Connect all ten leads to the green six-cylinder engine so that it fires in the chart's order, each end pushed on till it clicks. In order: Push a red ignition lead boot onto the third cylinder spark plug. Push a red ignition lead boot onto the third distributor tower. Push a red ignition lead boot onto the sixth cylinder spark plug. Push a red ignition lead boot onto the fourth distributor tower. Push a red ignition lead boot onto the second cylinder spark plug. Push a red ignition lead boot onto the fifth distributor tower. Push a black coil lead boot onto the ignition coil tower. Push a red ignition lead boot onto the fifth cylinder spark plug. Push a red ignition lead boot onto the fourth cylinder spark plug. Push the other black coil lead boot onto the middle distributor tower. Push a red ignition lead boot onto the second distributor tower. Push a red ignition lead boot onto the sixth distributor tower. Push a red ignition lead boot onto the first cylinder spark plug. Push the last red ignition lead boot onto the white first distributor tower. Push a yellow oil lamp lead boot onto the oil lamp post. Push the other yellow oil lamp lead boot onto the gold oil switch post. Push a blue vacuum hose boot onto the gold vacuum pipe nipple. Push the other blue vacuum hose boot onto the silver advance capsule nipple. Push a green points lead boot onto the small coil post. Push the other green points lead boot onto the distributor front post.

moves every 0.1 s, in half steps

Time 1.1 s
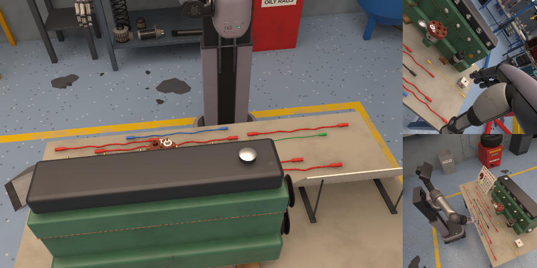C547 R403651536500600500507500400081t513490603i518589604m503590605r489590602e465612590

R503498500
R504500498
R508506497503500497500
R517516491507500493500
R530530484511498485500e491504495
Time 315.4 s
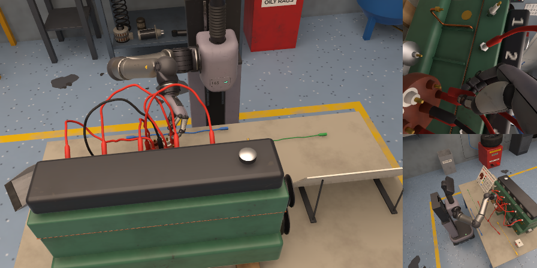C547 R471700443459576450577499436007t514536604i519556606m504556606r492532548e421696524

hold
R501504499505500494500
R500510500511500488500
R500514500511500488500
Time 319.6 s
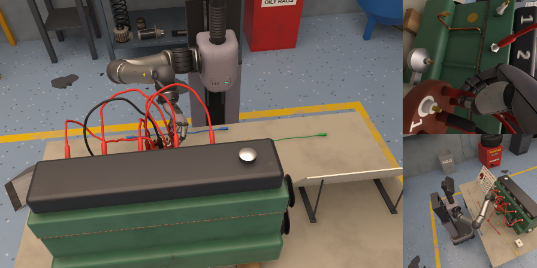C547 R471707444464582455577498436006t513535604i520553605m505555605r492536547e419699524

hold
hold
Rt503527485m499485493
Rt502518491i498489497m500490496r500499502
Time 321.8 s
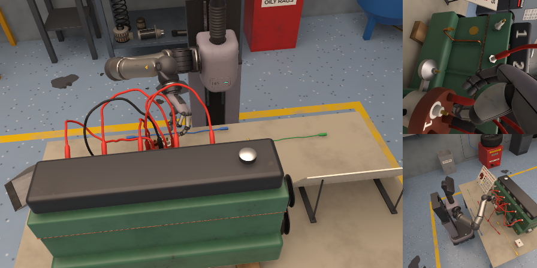C547 R473706454466582453580499441027t513520605i520559605m505559605r492534556e416700529

R438578595506466503500
R430588598506462503500
R427592598506462503500
R425594597504462504500
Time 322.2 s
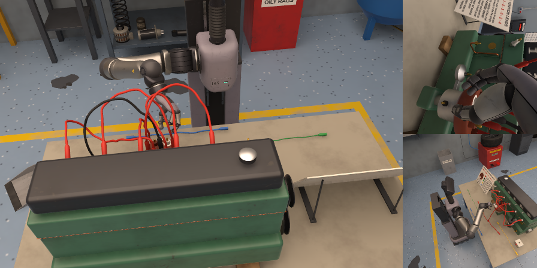C547 R463719468474582449590501457026t513520605i520559605m505559605r492534556e405711547

R425594597504462504500
R425594597504460504500e490576648
R429590592503462503500e505566640
R448564569501472501500e509544606
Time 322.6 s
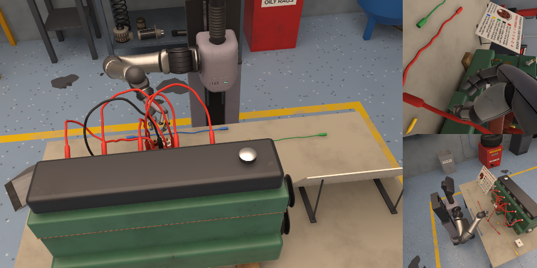C547 R452734483484583446597504476026t513520605i520559605m505559605r492534556e403724569

R471536541
hold
R499506504501498501500
R500502500
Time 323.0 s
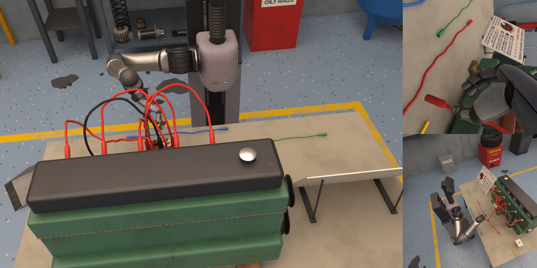C547 R448738488487583445598504483026t513520605i520559605m505559605r492534556e404727577

hold
R501502499t500498500i500502500m500502500
R500522492501500501500
R497544486503500503500
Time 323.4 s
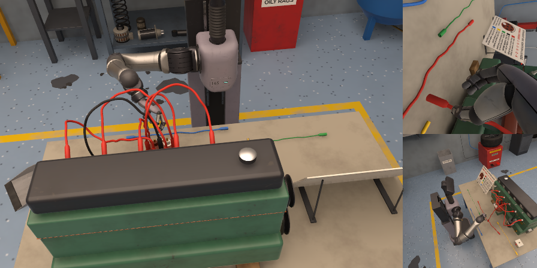C547 R448740488487583446598505483030t513518605i520560605m505560605r492534556e404727577

R493560480
R493564478504500501500
R493556475
R495544473
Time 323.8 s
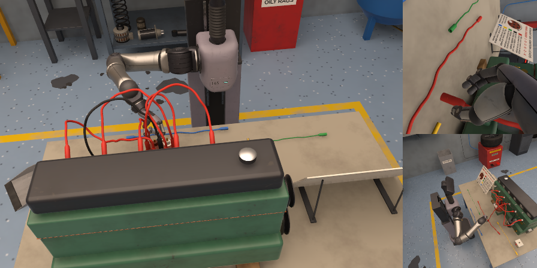C547 R446750485486584448598506483030t513518605i520561605m505561605r492534556e404726576

R496532472
R496522472
R499514480
R499508489
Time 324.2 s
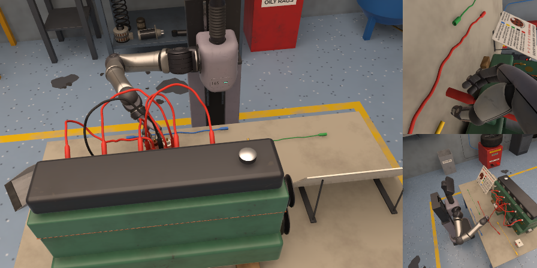C547 R446753481486584448598506483030t513518605i520561605m505561605r492534556e403725573

hold
hold
hold
Rt501507500i498494500m498494500r500498495
Rt501515500i498494501m498493501
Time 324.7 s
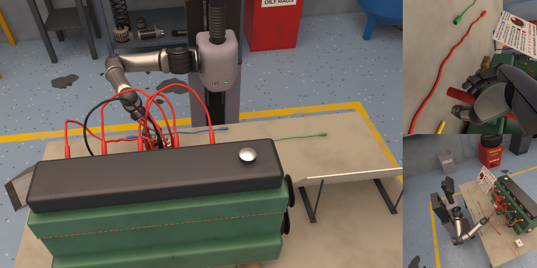C547 R446754480486584448598506484025t513521605i519558605m504558605r492533554e403725573

Rt501515500m499492500r500498495
Rt501513499i499494500r500499497
hold
Rt501510497i499492498
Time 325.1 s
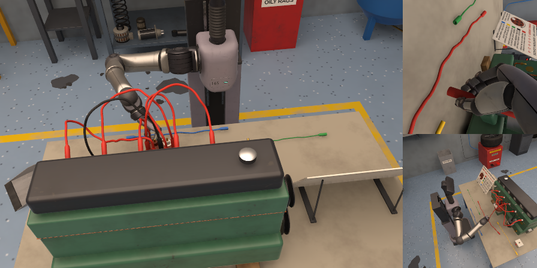C547 R446754480486584448598506483010t514531605i518555606m504553606r492532550e403725573

Rt501513495m499498499
Rt501514495m499497499
Rt501516494m499496498
Rt500517493m500495498
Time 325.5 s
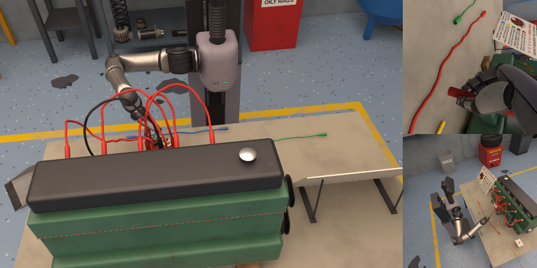C547 R446754480486584448598506483008t514534604i517556606m502553605r492532550e403725573

Rt500518493m501494498
hold
hold
R503492497t498504498m501498499
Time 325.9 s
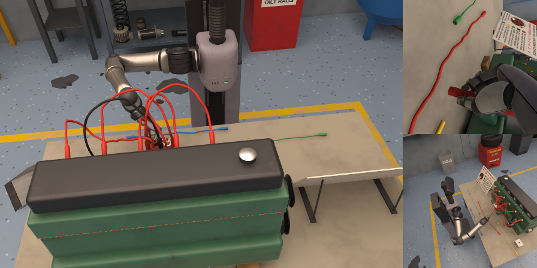C547 R446754480486584448598506483008t513535604i517557607m503554606r492532550e403725573

R508456488497498500500t498505497m502496498
R513414480496498499500t498507496m502495498
R520380472493500499500t499512495m501494497
R521364468491500498500t500516493m500494497
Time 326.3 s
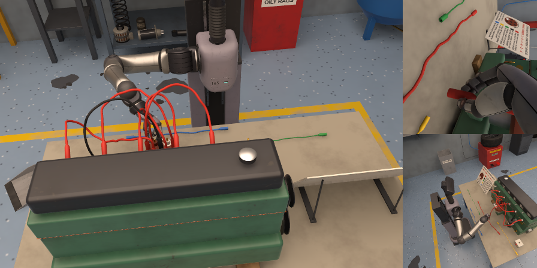C547 R447741477487583446599505484009t511532604i517554606m505553605r492532550e403724569

R524360468491500498500t501520492m499493497
R523358466491500498500
R522362464493500496500
R522366455491500498500m500499500
